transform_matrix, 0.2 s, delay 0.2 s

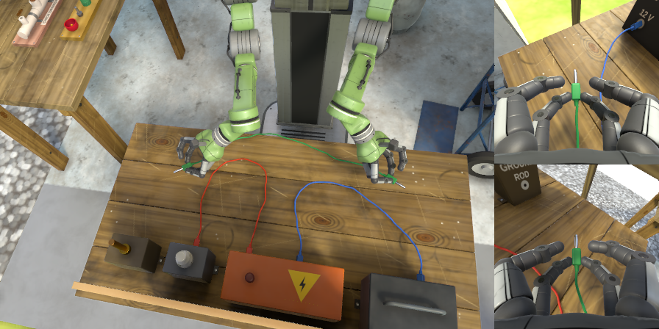R 529 -314 89, 36 -73 -58, -79 -57 23, 32, tips 18 -24 131, 18 23 131, -18 13 147, -18 -14 147. L 496 282 91, 39 62 -68, 84 -55 -1, 32, tips 18 24 130, 18 -24 131, -18 -14 148, -18 13 148. Base. Camera 936 58 1041, -40 -18 -90, -17 98 -12
right matrix: 0.502 -0.788 0.356 0.529 -0.378 -0.571 -0.729 -0.314 0.778 0.232 -0.584 0.089; gripper: 0.032; thumb: 0.018 -0.024 0.131; index: 0.018 0.023 0.131; middle: -0.018 0.013 0.147; ring: -0.018 -0.014 0.147
left matrix: 0.378 0.838 0.393 0.496 0.568 -0.546 0.616 0.282 0.731 -0.009 -0.683 0.091; gripper: 0.032; thumb: 0.018 0.024 0.130; index: 0.018 -0.024 0.131; middle: -0.018 -0.014 0.148; ring: -0.018 0.013 0.148
base: 0.000 0.000 0.000

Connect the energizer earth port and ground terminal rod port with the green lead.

right matrix: 0.631 -0.603 0.488 0.566 -0.152 -0.713 -0.684 -0.335 0.761 0.358 -0.541 0.098; middle: -0.018 -0.002 0.141; ring: -0.018 0.001 0.142
left matrix: 0.534 0.634 0.560 0.543 0.432 -0.773 0.463 0.205 0.727 -0.005 -0.687 0.101; thumb: 0.018 0.024 0.131; middle: -0.018 -0.001 0.143; ring: -0.018 0.001 0.143
